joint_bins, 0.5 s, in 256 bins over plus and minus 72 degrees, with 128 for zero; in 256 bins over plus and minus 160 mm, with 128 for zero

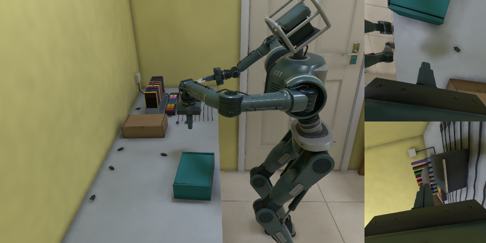R joints 33 98 -73 96 86 28 -83, 475 -565 139, 98 2 -20, -20 1 -98, 0. L joints 97 23 -98 81 97 -85 -37, 522 91 152, 0 -1 -100, 100 -7 0, 0. Torso joints 373. Base. Camera 383 1368 874, 12 -87 -48, -99 -10 -7

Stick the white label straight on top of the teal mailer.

128 128 128 128 128 128 128 6 128 128 128 128 128 128 128 2 128 128 134 128
